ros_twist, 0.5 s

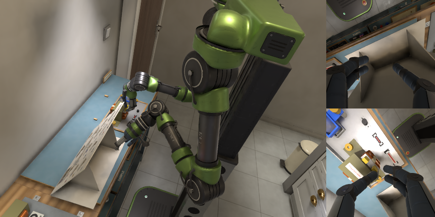R 407 -175 146, 0 0 -100, -84 54 0, 12, tips 0 -15 145, 12 14 146, -12 14 147. L 313 151 211, 34 0 -94, 45 88 16, 50, tips 0 34 145, 12 -33 147, -12 -33 147. Base. Camera 133 834 1021, 6 -78 -62, -95 -24 21

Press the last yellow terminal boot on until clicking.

right_twist: {linear: {x: -0.006, y: -0.002, z: -0.017}, angular: {x: 0.00, y: 0.00, z: 0.00}}
right_gripper: {position: 0.012}
right_thumb: {thumb_x: 0.000, thumb_y: 0.000, thumb_z: 0.000}
right_index: {index_x: 0.000, index_y: 0.000, index_z: 0.000}
right_middle: {middle_x: 0.000, middle_y: 0.000, middle_z: 0.000}
left_twist: {linear: {x: 0.000, y: 0.000, z: 0.000}, angular: {x: 0.00, y: 0.00, z: 0.00}}
left_gripper: {position: 0.050}
left_thumb: {thumb_x: 0.000, thumb_y: 0.000, thumb_z: 0.000}
left_index: {index_x: 0.000, index_y: 0.000, index_z: 0.000}
left_middle: {middle_x: 0.000, middle_y: 0.000, middle_z: 0.000}
cmd_vel: {linear: {x: 0.000, y: 0.000}, angular: {z: 0.000}}
